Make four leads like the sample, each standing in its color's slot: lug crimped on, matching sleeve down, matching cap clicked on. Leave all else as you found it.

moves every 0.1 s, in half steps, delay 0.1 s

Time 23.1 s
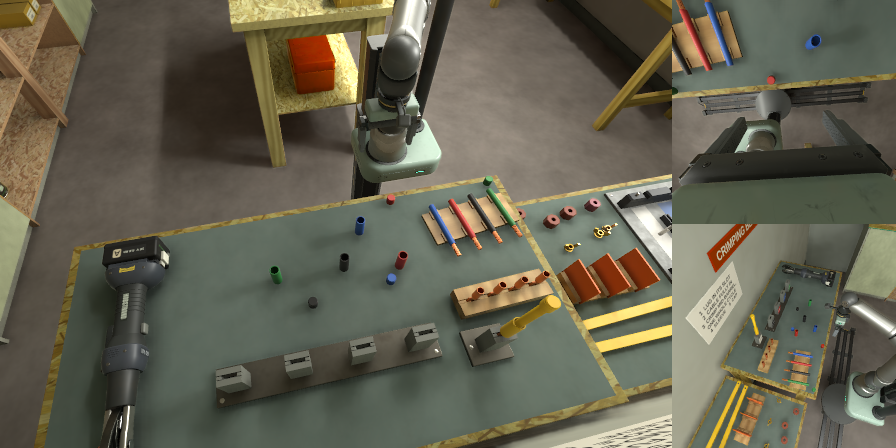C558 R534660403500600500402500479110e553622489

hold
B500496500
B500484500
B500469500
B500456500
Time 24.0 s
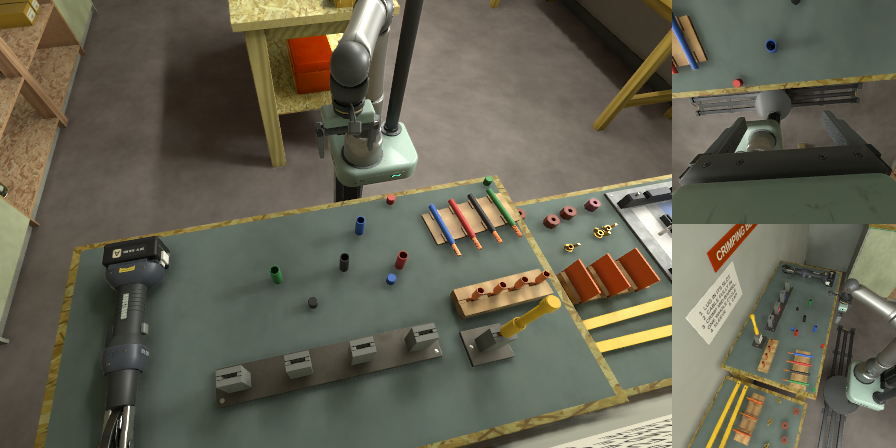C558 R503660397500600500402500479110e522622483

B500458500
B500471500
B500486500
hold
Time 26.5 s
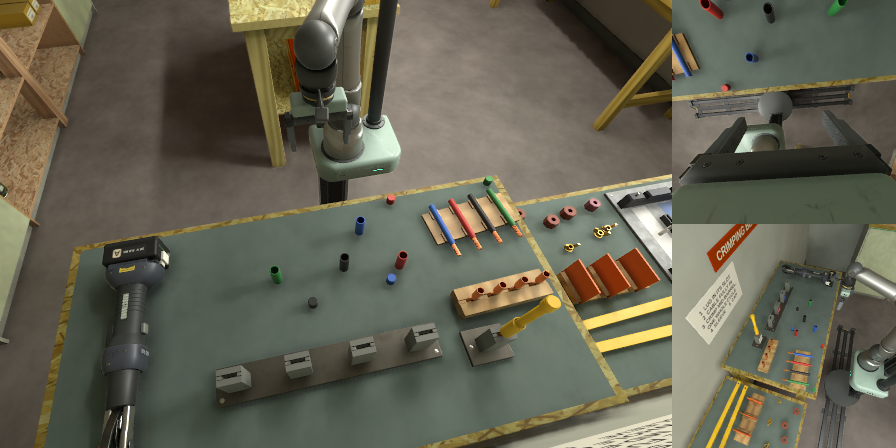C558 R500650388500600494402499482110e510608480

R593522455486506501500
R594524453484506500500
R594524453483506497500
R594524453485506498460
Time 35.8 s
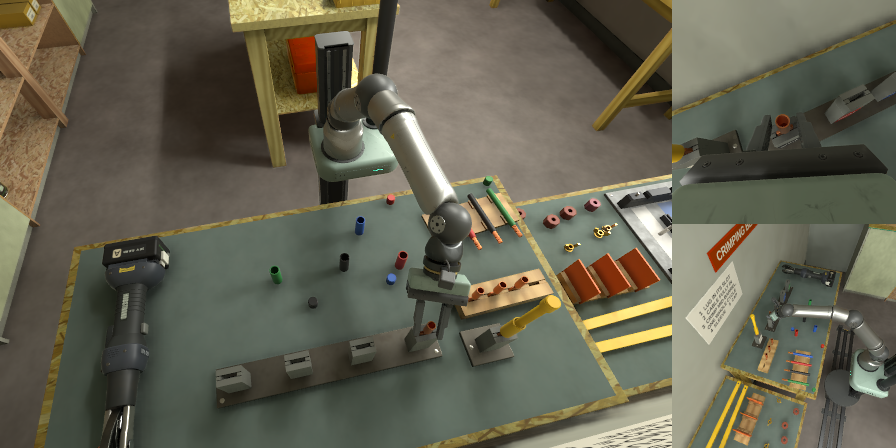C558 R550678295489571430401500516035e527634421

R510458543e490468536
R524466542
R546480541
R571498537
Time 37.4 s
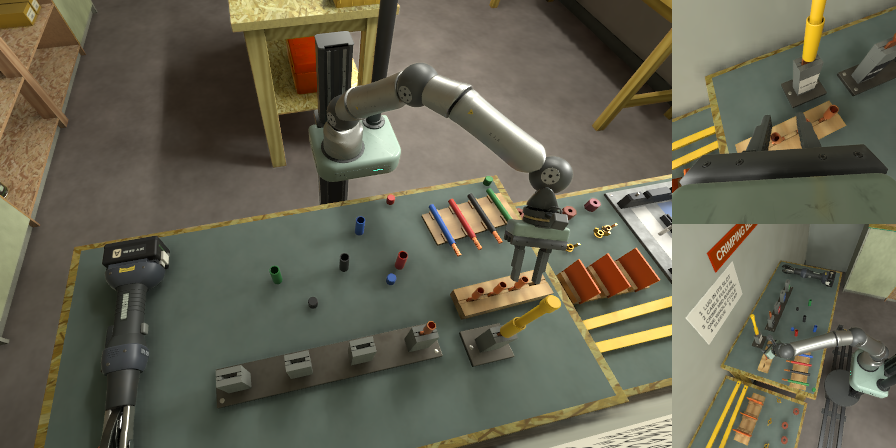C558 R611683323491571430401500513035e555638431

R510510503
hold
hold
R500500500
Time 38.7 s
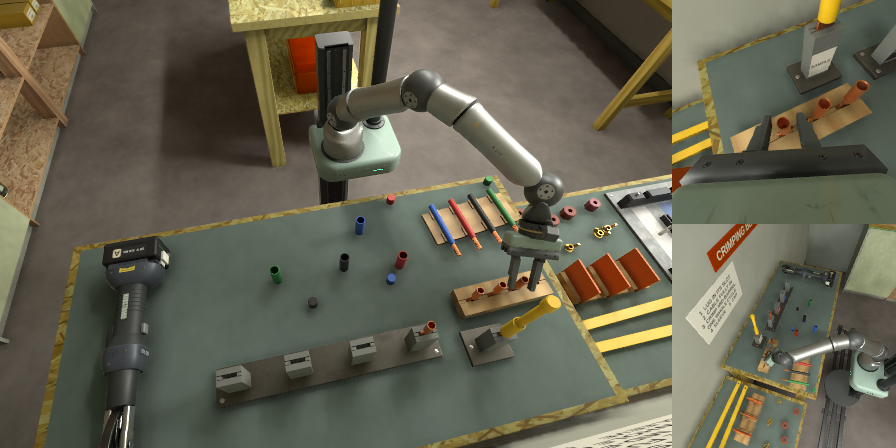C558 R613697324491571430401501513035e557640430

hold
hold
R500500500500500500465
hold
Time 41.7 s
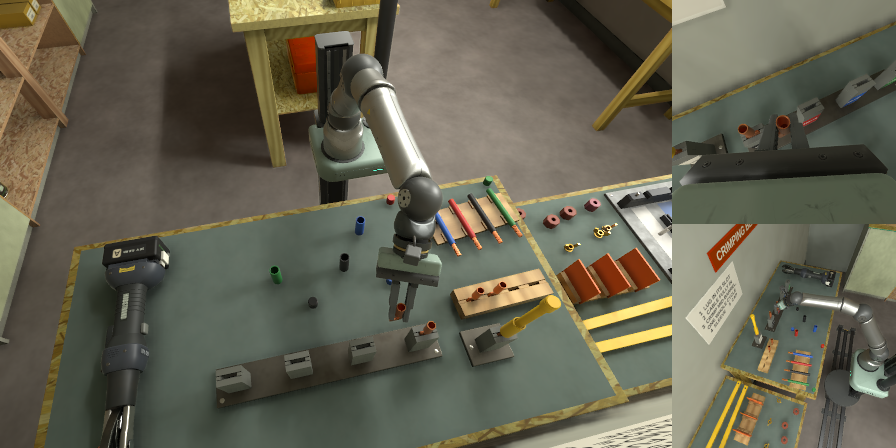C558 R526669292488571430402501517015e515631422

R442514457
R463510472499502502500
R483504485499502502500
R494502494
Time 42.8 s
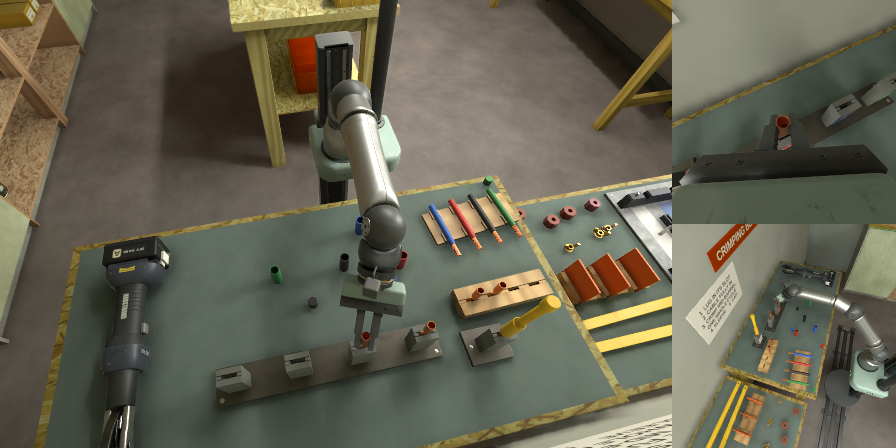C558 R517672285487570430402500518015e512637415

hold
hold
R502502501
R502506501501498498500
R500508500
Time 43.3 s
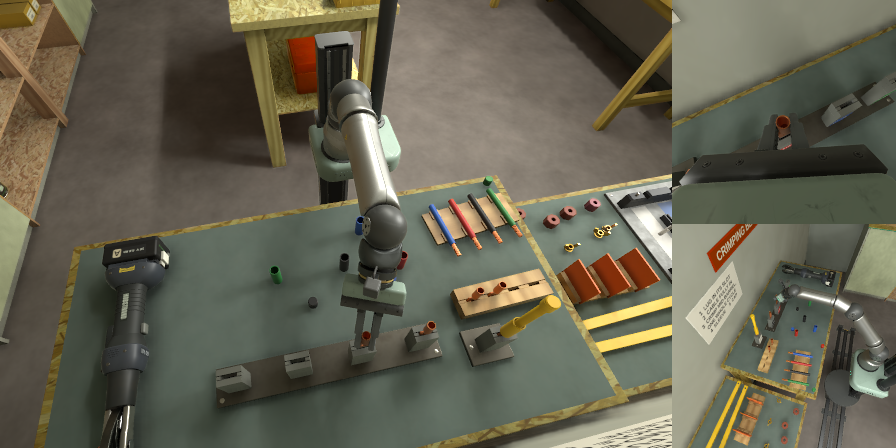C558 R517672285487570430402500518015e512637416

R500510500
R500512500
R500512500
R500518500
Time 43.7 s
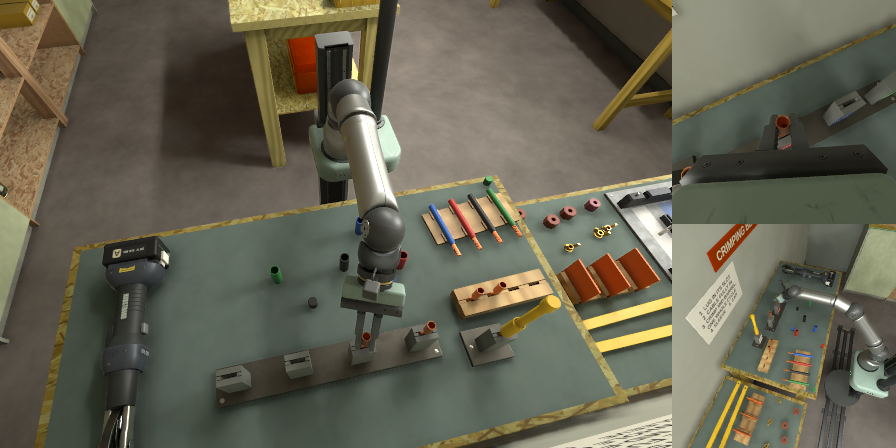C558 R517675285488571430402501517015e512637416

R500524500
R500524500
R500518500
R502510501
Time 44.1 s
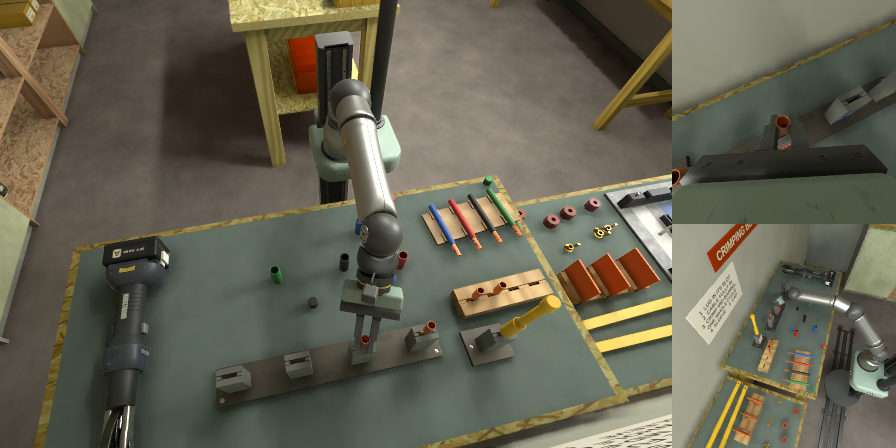C558 R517680285488571430402501517015e512637416

hold
hold
R500502500500500500520
hold
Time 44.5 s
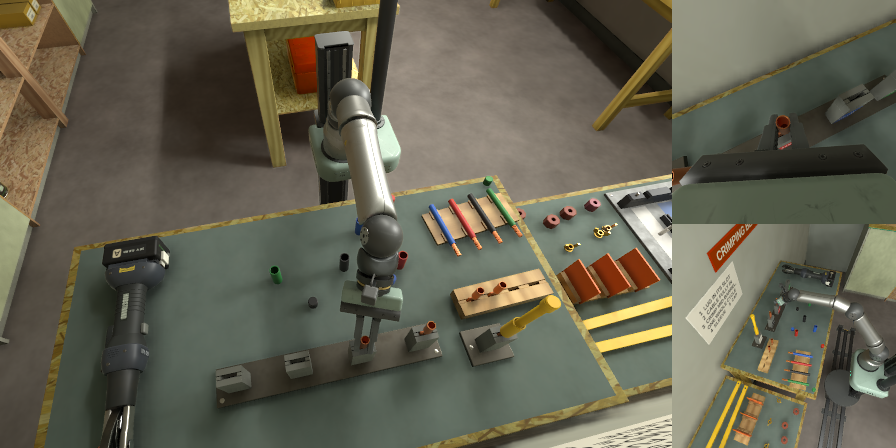C558 R517680285488570430402500517021e512637416

hold
hold
R501496503
R504482516
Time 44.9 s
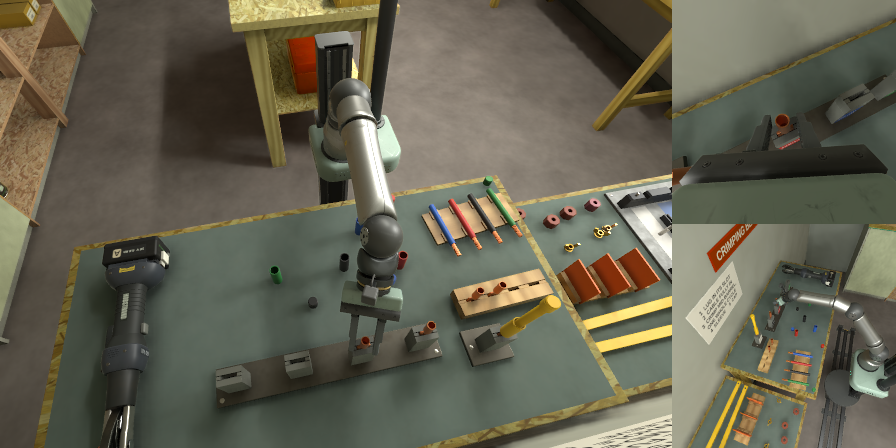C558 R517680285488571430402501517035e512637416

R508466535
R512454547
R521456552
R546470552
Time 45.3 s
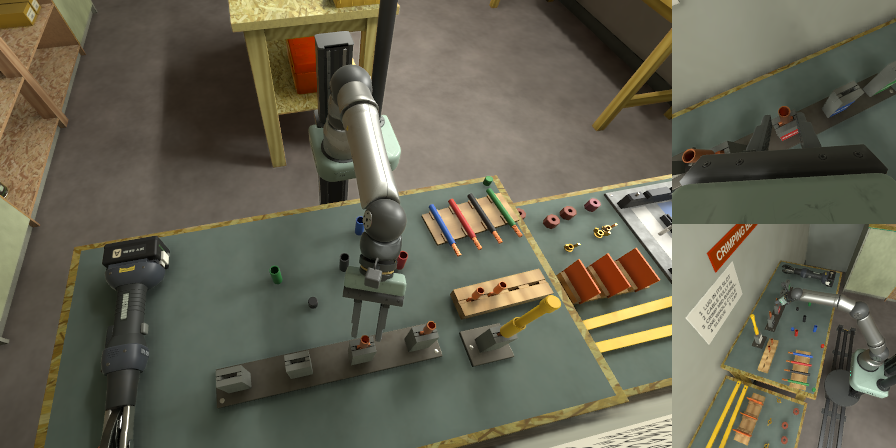C558 R519673293488570430402501517035e513629425

R572484551502498501500e521472540
R590496548
R595502544500498500500
R601508538
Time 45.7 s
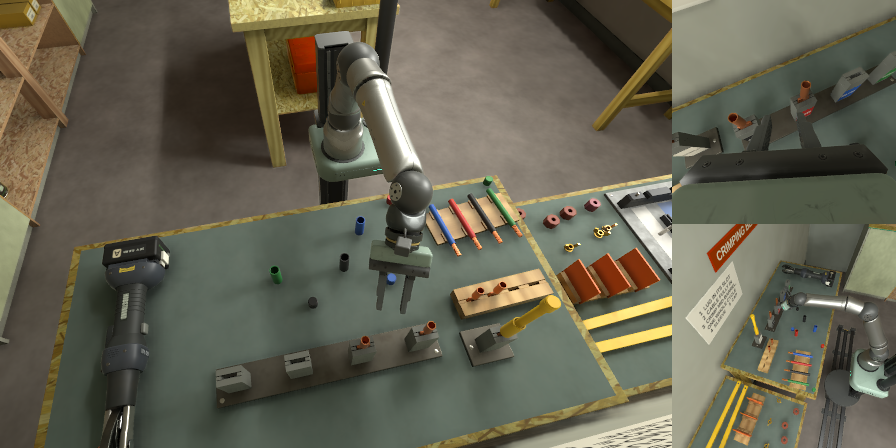C558 R539670306489570430401500516035e519623433

R599512532500498500500
R600514526500496500500
R601518525
R603520521
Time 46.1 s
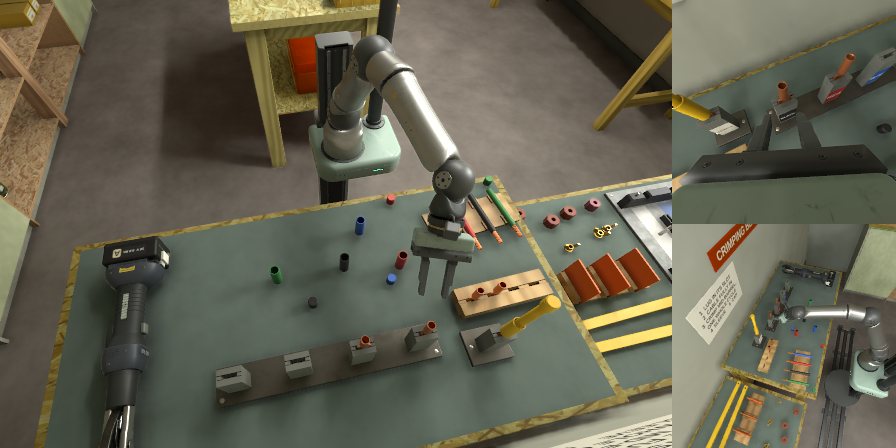C558 R561673312490570430401500514035e528624435

R605520519500498500500
R602520520500496500500
R601522522
R596528519500498500500
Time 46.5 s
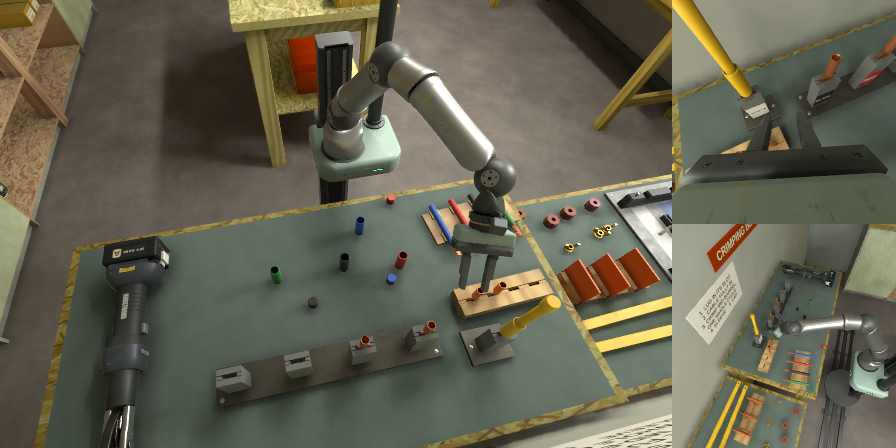C558 R581677316491570429401500512035e539628434

R587536518
R564534514500498500500e528522488
R539526509e515514490
R515516502
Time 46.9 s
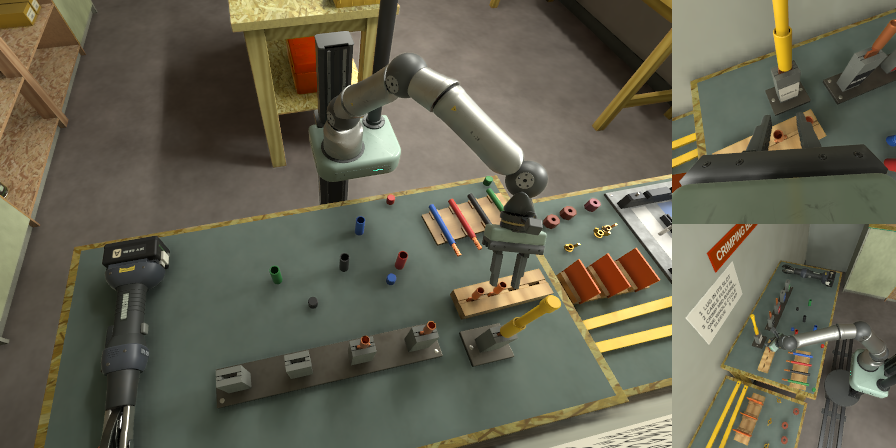C558 R599684320492571430401500511035e546633431

R506506501
R502500501
hold
hold
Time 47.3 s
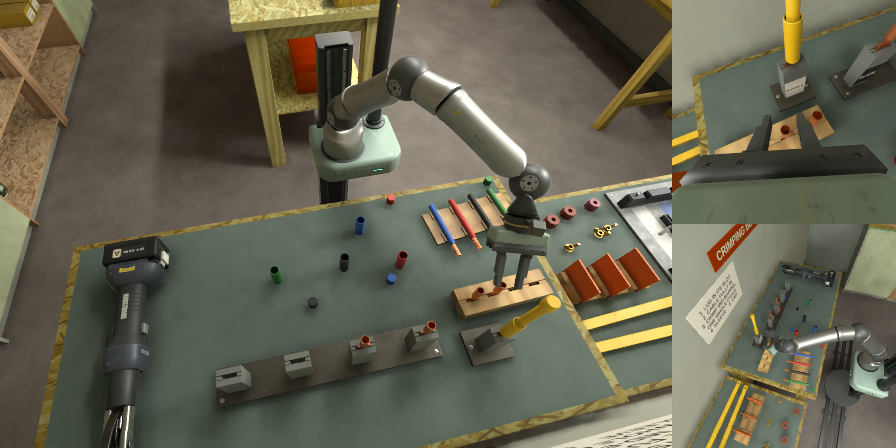C558 R600685320492570429401500511035e547633431

hold
hold
R500522500
R498542499
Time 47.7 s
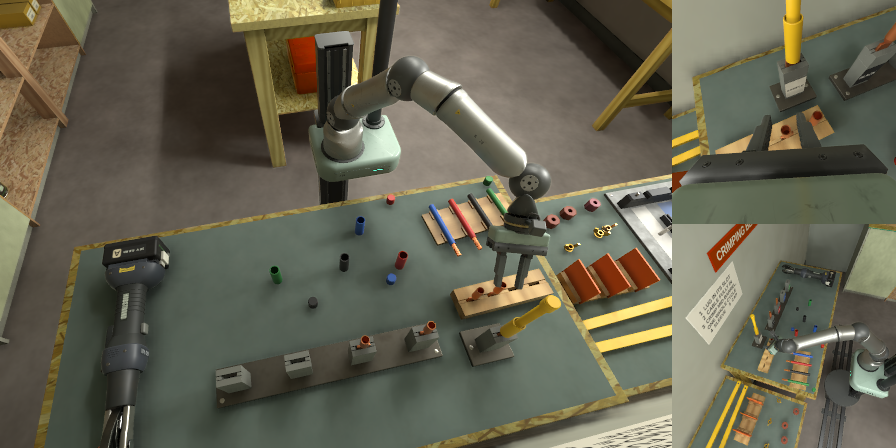C558 R600685320492570429401500511035e547633431

R498548499
R500544500
R502532501
R500518500
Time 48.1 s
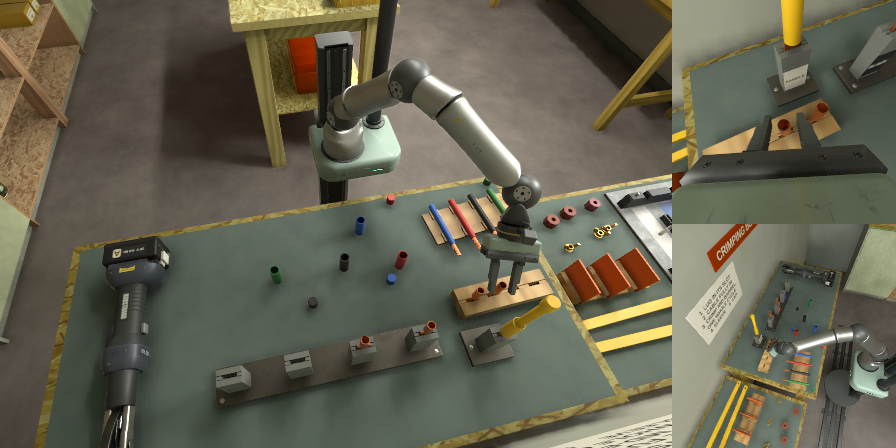C558 R600696320492570429401500511035e549634430

R500506500
R500504500
hold
hold
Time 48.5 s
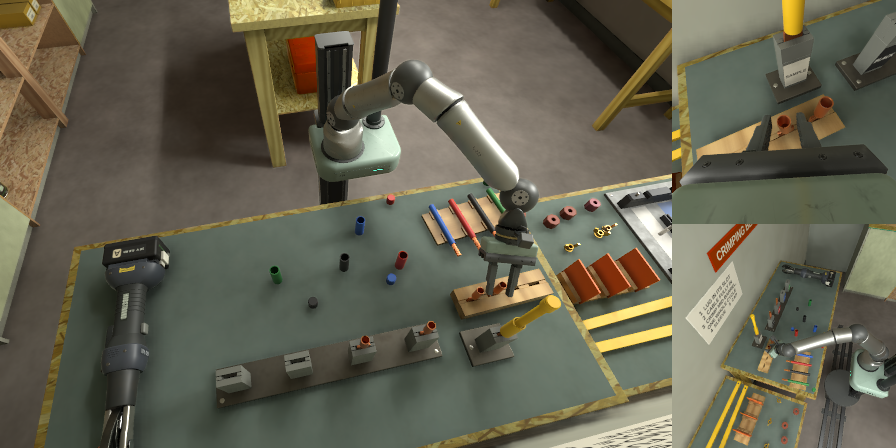C558 R599697320492570429401500511035e549635430

R500498500500500500465
hold
hold
hold
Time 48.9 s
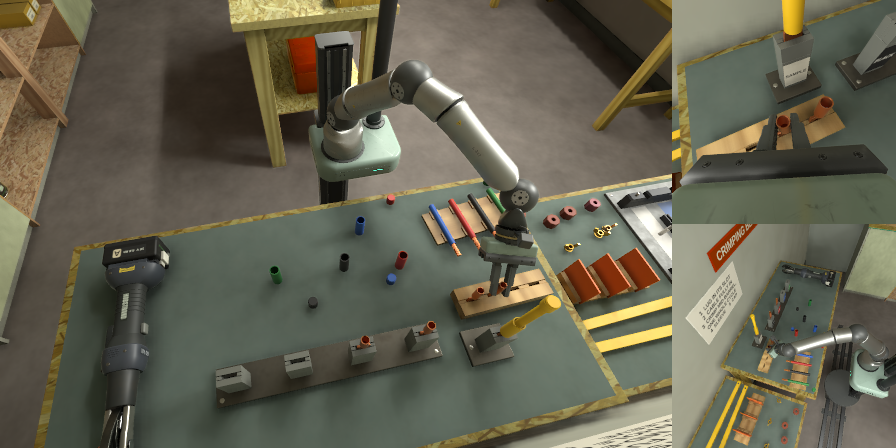C558 R599697320492570429401500511015e549635430

hold
hold
R500478500
R500454500
R497438501
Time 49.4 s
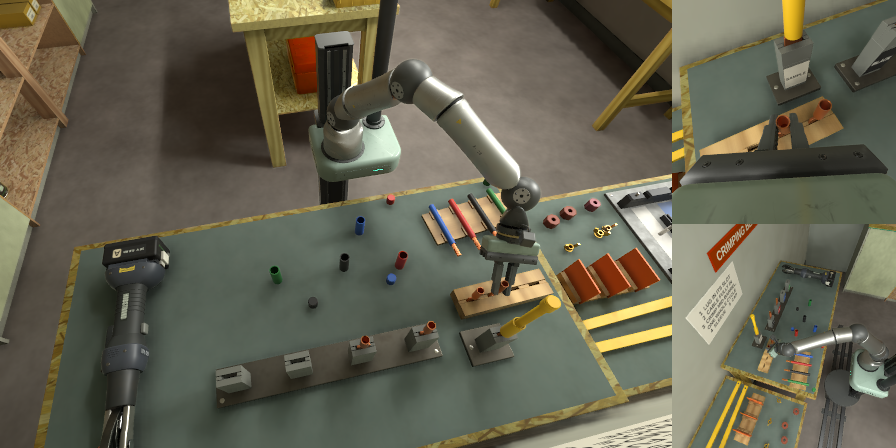C558 R600692320492570429401500511015e548634431

R494432499
R479424492501500498500
R462422485
R437434477
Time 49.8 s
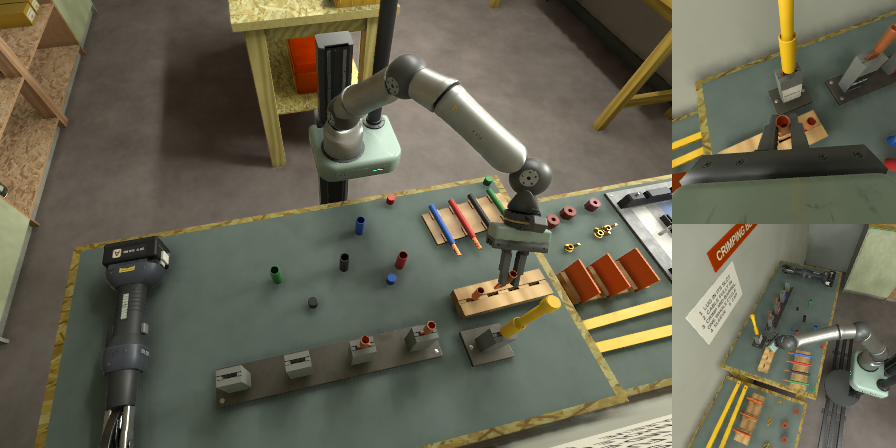C558 R593674318493571430401501511015e544631432

R418452473500502500500
R405470472
R401484475
R399492475500502500500
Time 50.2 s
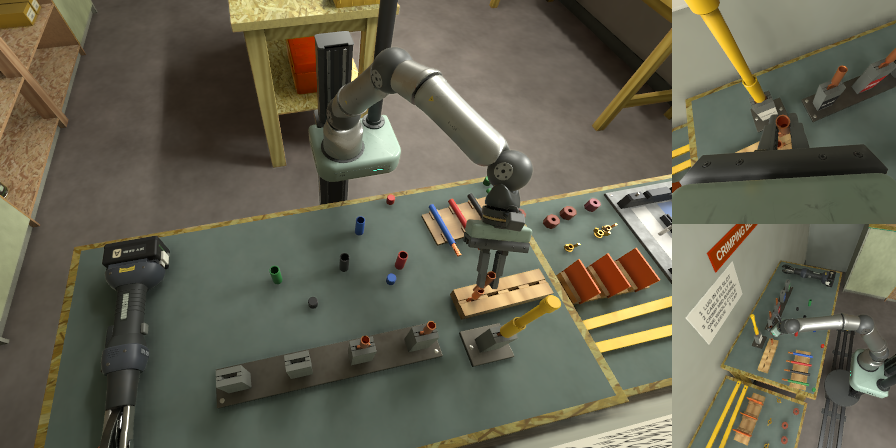C558 R572668312492571430401501512015e534627432

R398496477
R399496478500502500500
R399496478
R399492478500502500500
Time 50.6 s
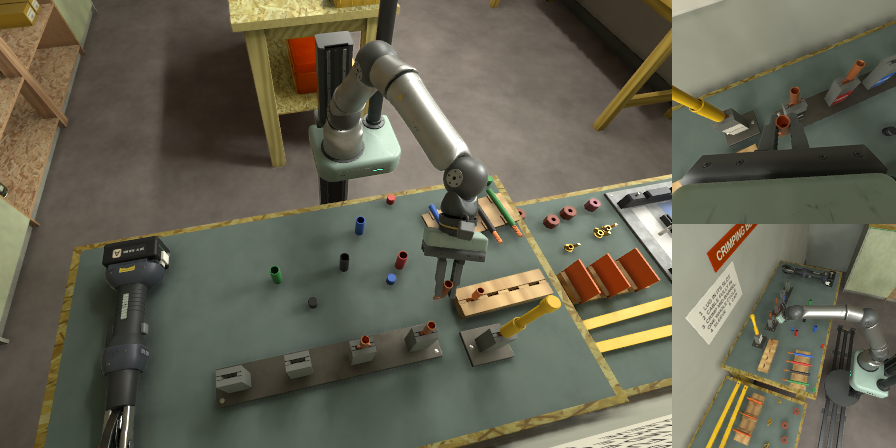C558 R552667307491571430401501513015e524624433

R398492480e454498496
R399492478499502502500e454500492
R400494474
R402496470500502500500
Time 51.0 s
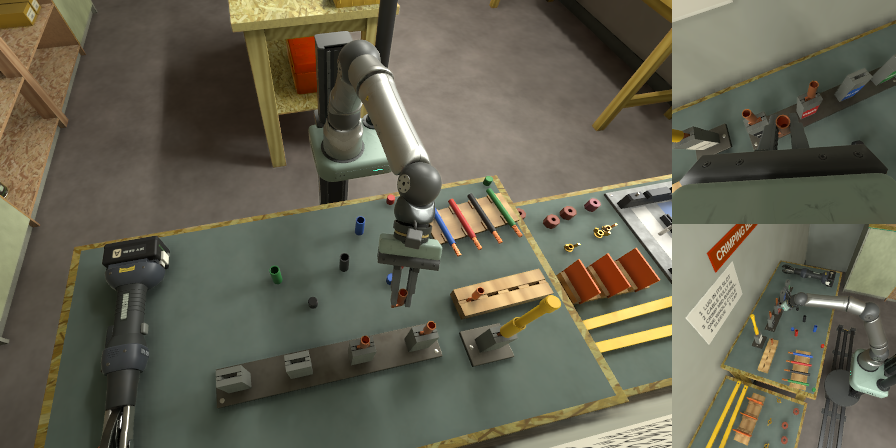C558 R526666301490571430401500515015e514624431

R401500468
R402502461500502500500
R404506458
R410512452499502502500
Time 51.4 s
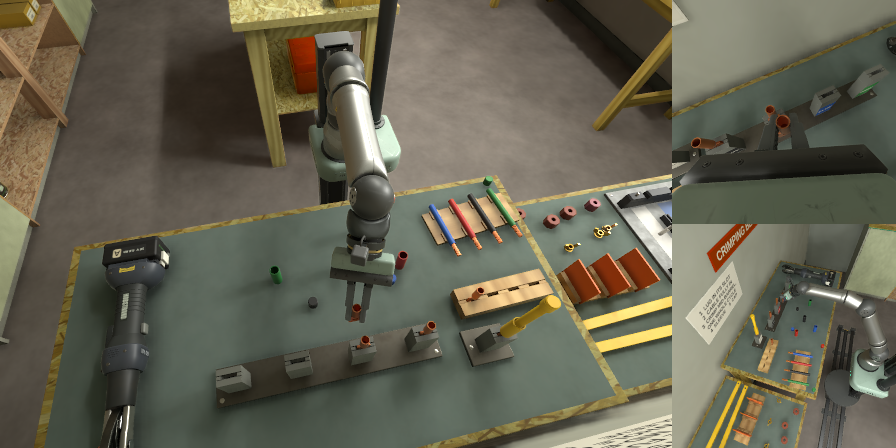C558 R505666292489571430401500516015e506629424

R414516450
R420520446500502500500
R426520448
R444516458497502501500
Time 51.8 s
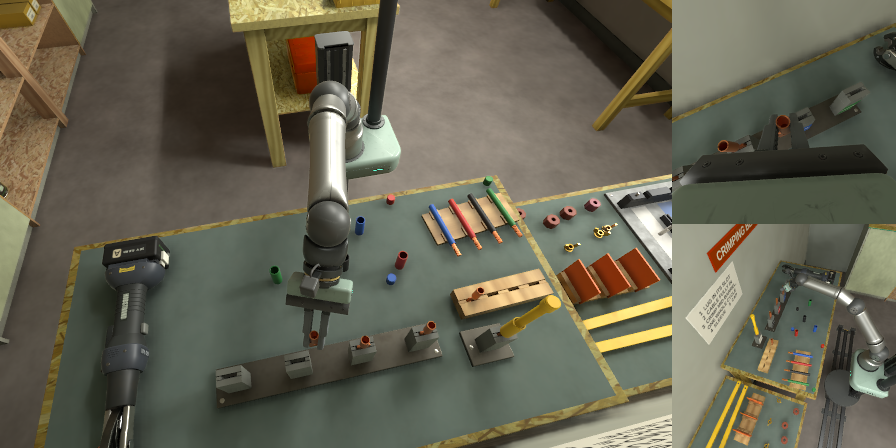C558 R489670282488571431401500517015e499642412

R465510473497502501500
R482504487
R494502494
hold
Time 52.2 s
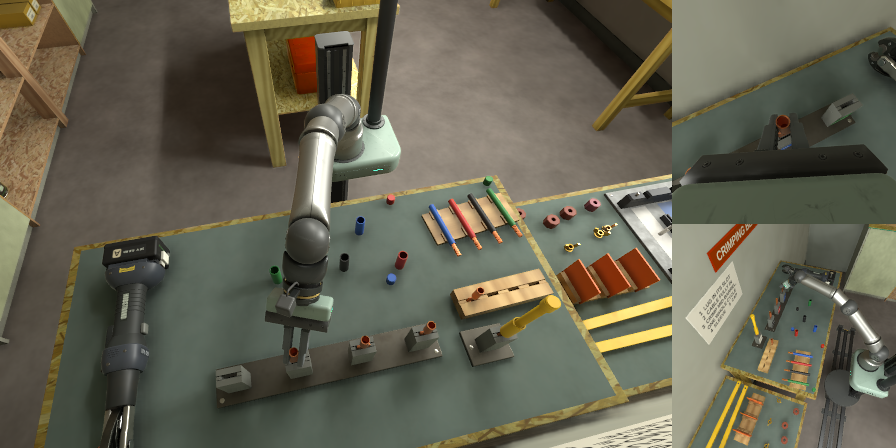C558 R484672278487570430402500518015e497648407

hold
R500500500
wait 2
R500504500
R500508500501498498500
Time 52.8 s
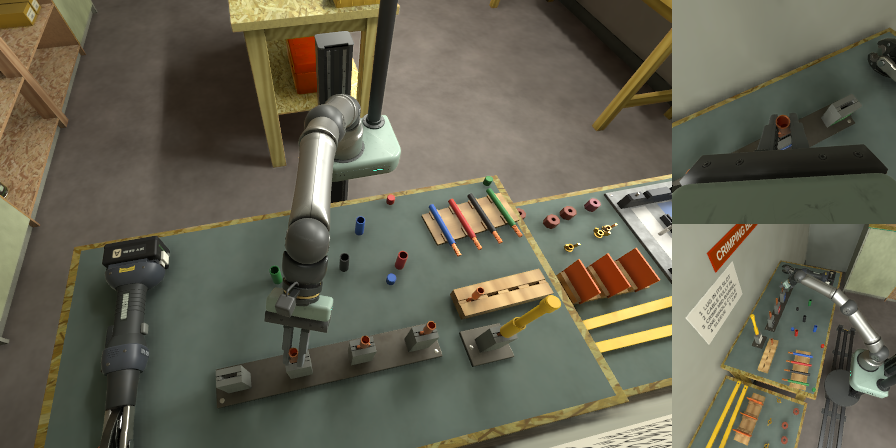C558 R484672278487570430402500518015e497648407

R499508502
R499508502
R500508500
R500512500
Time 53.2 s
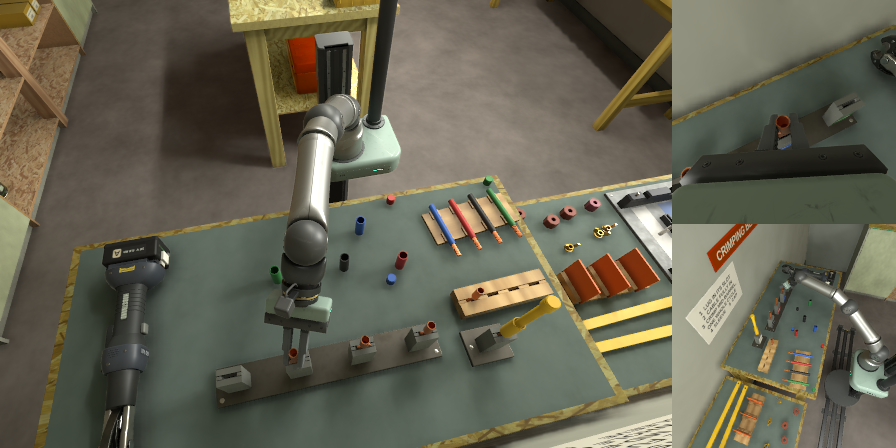C558 R484674278489571430401501517015e496648408

R500520500
R500524500
R500524500
R500518500
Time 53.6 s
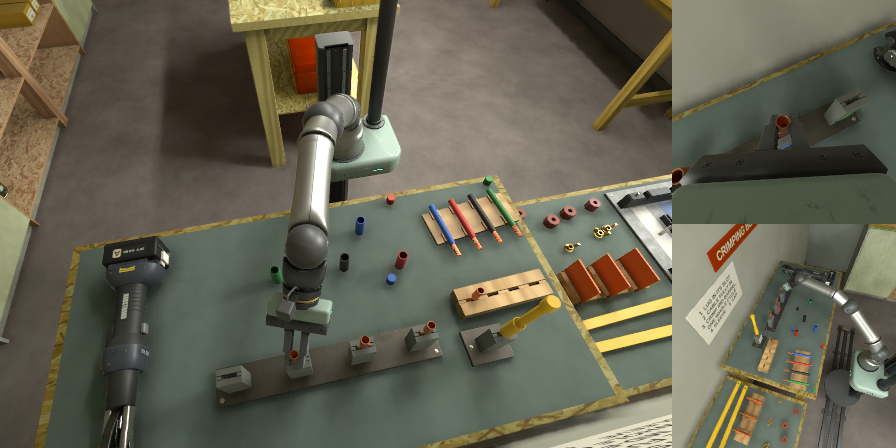C558 R484679278489571430401501517015e496647409

R500510500
hold
hold
hold
R500502500502500501520
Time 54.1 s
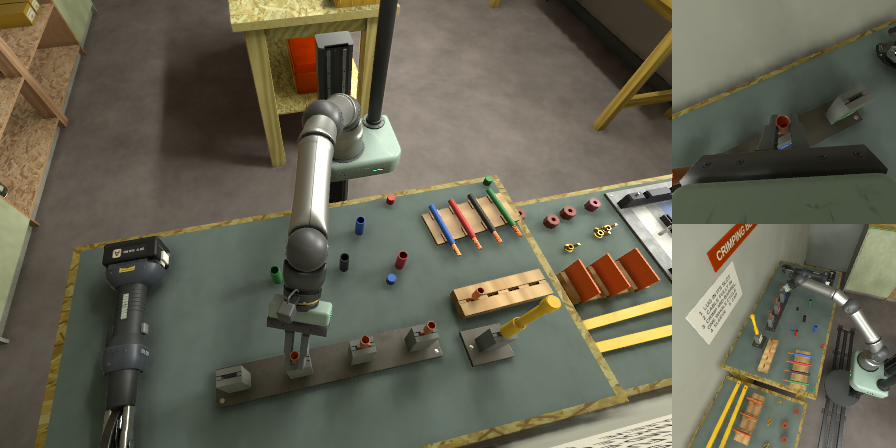C558 R484680278489571430401501517015e496647409

hold
hold
R500500500
R501498503
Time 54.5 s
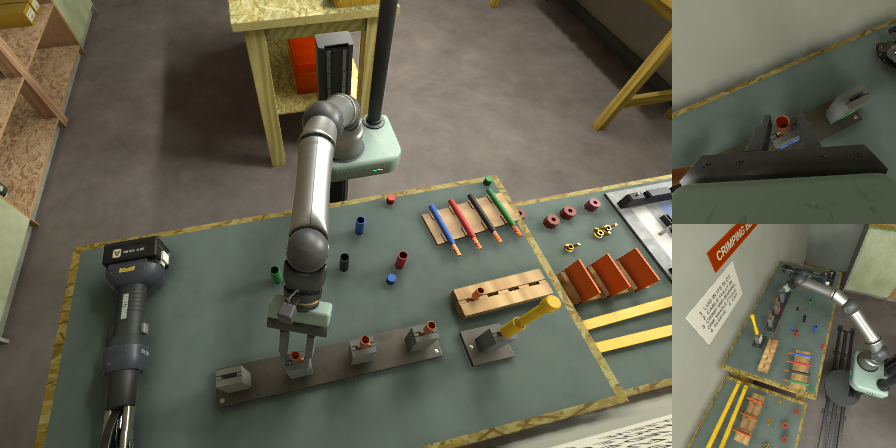C558 R484680278488571431401500517035e496647409

R504484516
R507466532
R510454545
R518454552
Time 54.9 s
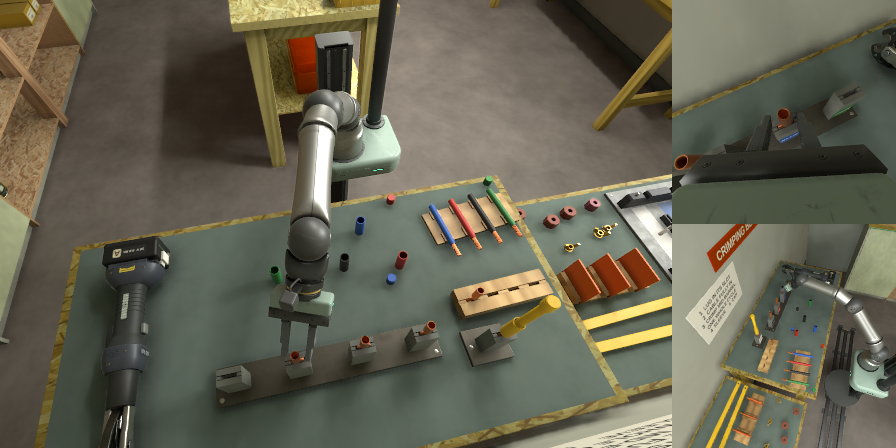C558 R486673286488571431401500517035e496639415

R543466553500498500500
R567482551
R585496545500498500500
R592502540500498500500e532468540
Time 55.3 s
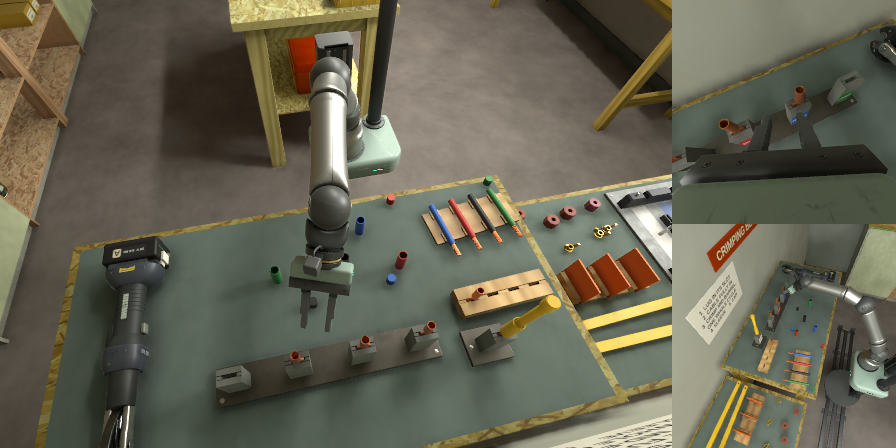C558 R501669297489570430401500515035e503627427

R597506536501498498500
R598510530501498498500
R598510527500498500500
R599512525500498500500
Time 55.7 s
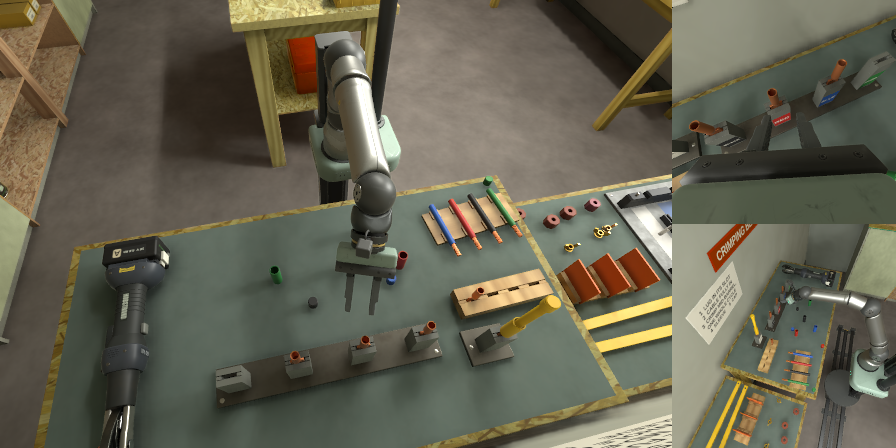C558 R521671303491571430401501514035e511623433

R600514524500498500500
R599516521502498501500
R600516519502498501500
R599516516500498500500
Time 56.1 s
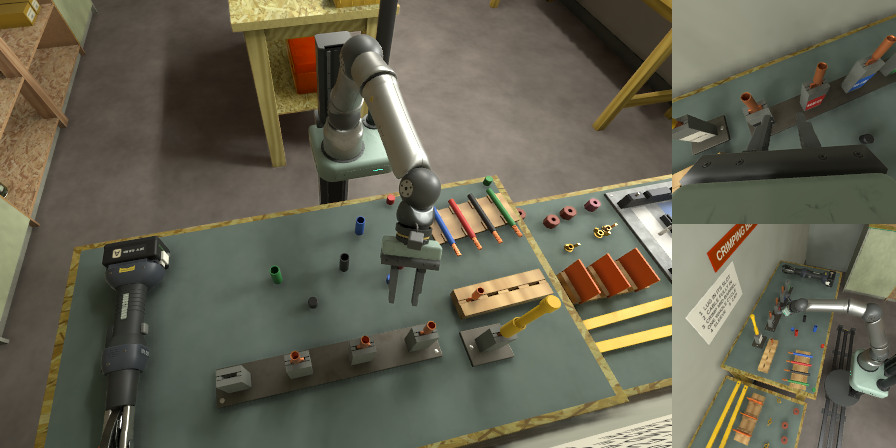C558 R543674308491571430401500513035e520623435

R601516517
R600516515500498500500
R600516515
R598520515500498500500
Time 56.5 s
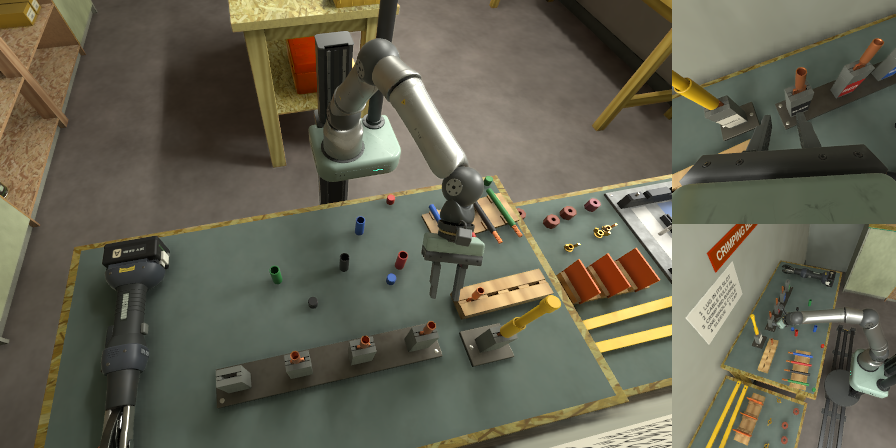C558 R568678312492571430401500511035e530625433

R593524519
R583528521e536516491
R562526517500498500500
R537524512
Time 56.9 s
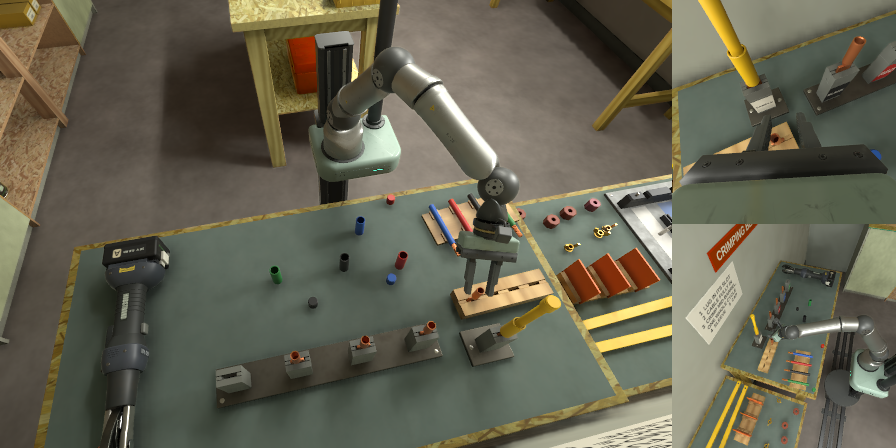C558 R583684316493571430401500510035e538629432

R518512508
R506504501
hold
hold
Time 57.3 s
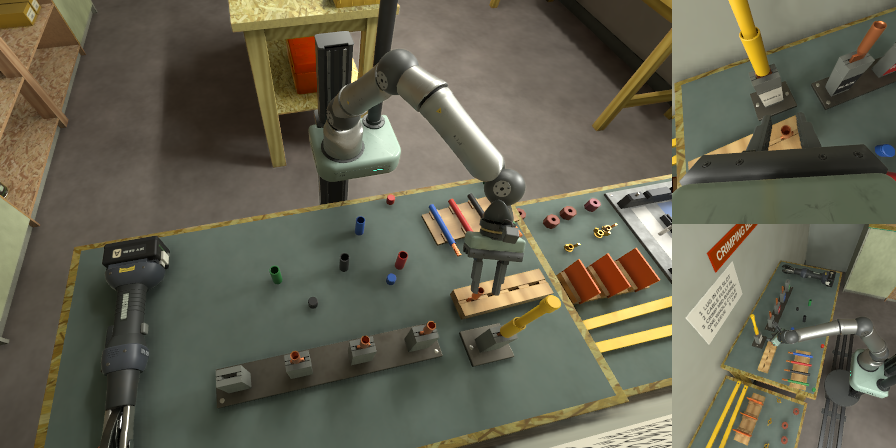C558 R586685317493571430401500510035e540629432

hold
R499522502
R497542501500502500500
R498546499
R500542500
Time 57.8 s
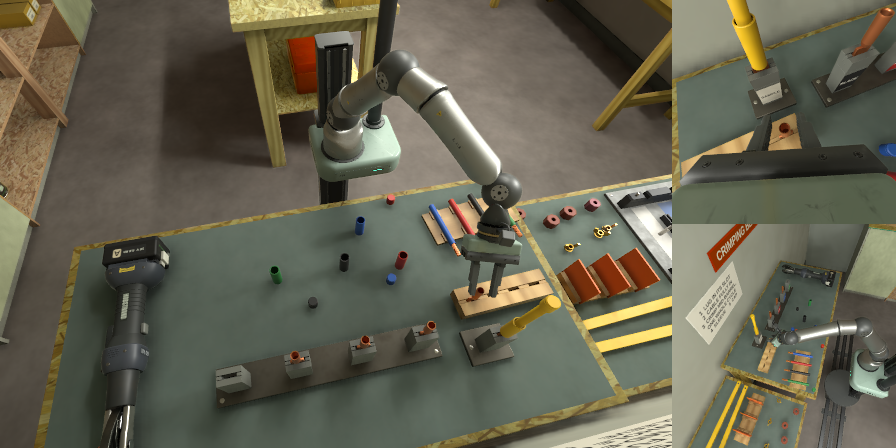C558 R586693317492571430401500511035e541630431

R500530500
R500520500
hold
R500502500
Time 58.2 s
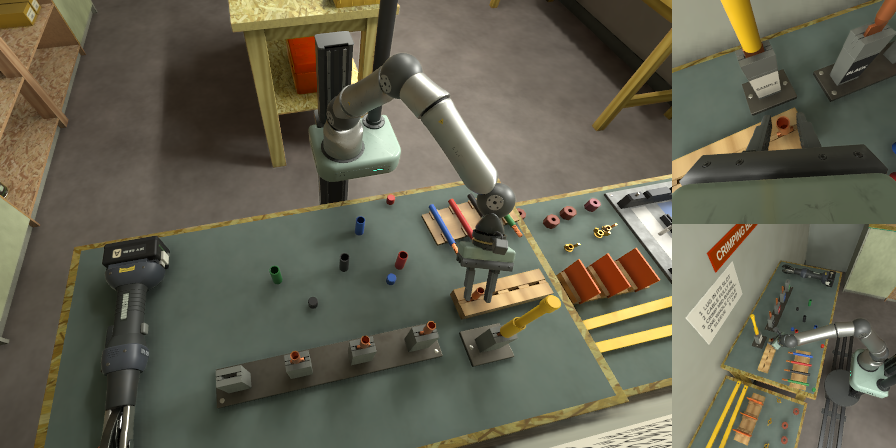C558 R586697317492571430401500511035e542631431

R500500500500500500465
hold
hold
hold
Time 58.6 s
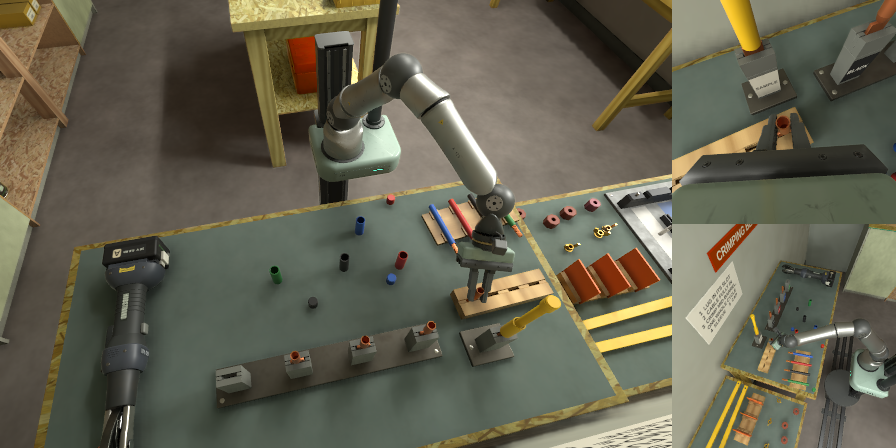C558 R586697317492571430401500511015e542631431

hold
hold
R500480500
R500458500
R499446502
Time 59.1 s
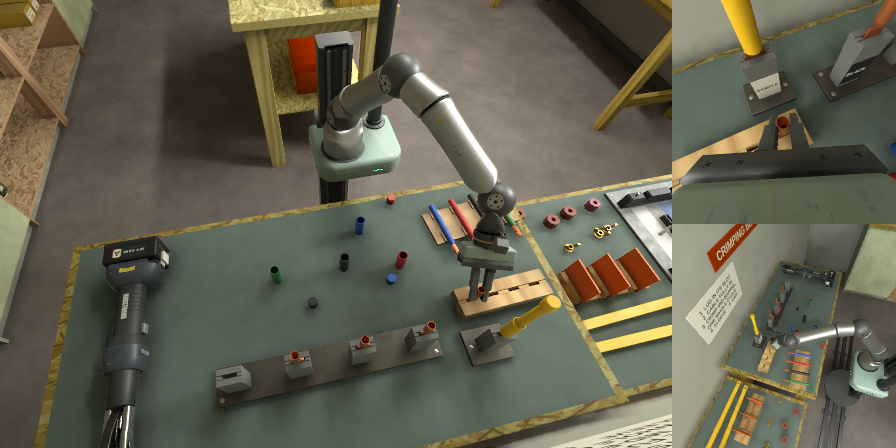C558 R586691317492571430401500511015e541630431

R492446498
R467454492
R441466491
R421476489500502500500
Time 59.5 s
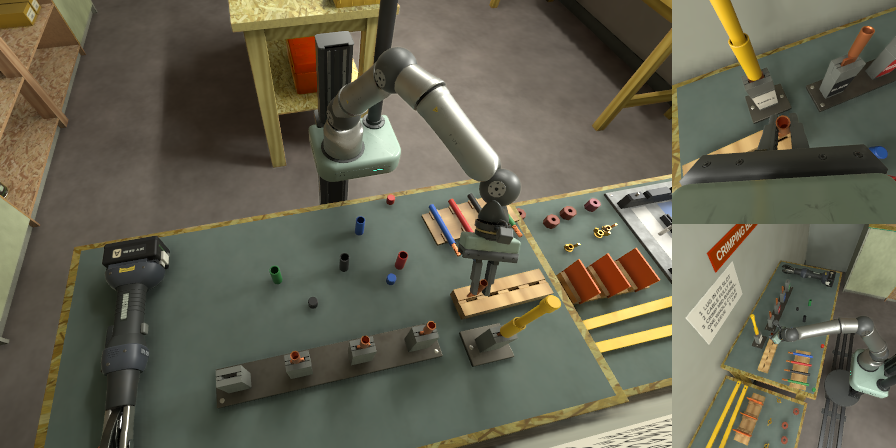C558 R576682315492571430401500511015e536627433

R411484485
R406488482500502500500
R406490482500504500500
R411492485
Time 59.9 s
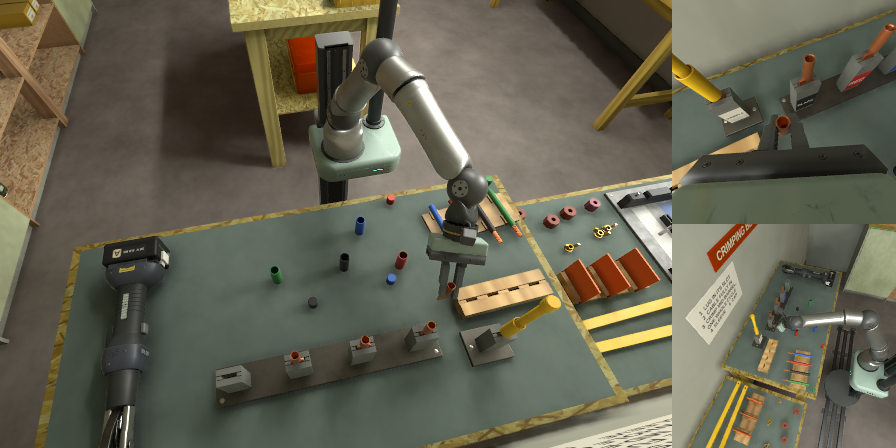C558 R558680312491571430401500513015e528624435

R420494486
R437494489500502500500
R457496494
R480498498
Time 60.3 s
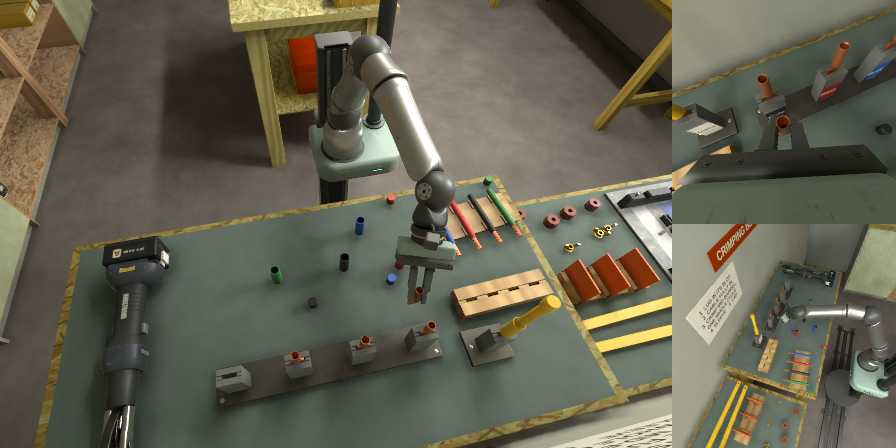C558 R544679309490571430401500514015e522622435

R496500500
hold
hold
hold
B500494500
